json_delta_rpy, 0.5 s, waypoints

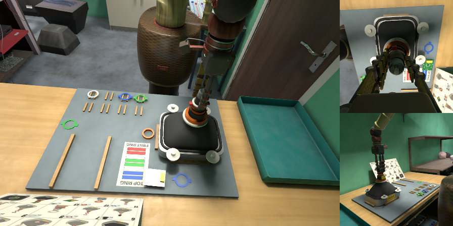R 619 178 1016, -1 0 -100, 99 13 -1, 42. Base. Camera 1040 96 1400, -66 -1 -75, -13 99 10

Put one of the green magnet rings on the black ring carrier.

{"arm": {"position": {"x": 0.1, "y": 0.0, "z": 0.3}, "rotation": {"roll": 0.0, "pitch": -0.1, "yaw": 0.0}, "grip": 0.43}}
